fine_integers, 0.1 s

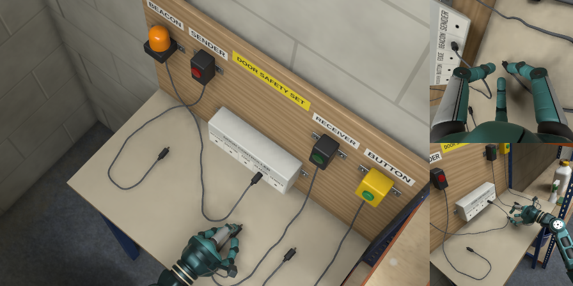R 589 -131 42, 84 9 -54, -53 -6 -84, 26, tips 0 -21 152, 18 11 152, -18 10 153. Camera 343 -395 1363, 26 32 -91, 76 -65 -1
58920,-13098,4210,-16863,15085,-8256,2572,0,-2140,15228,1828,1055,15223,-1817,1049,15255

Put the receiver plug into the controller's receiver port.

60212,-12973,2844,-16864,15083,-8261,2616,0,-2128,15217,1859,1058,15232,-1771,1049,15200
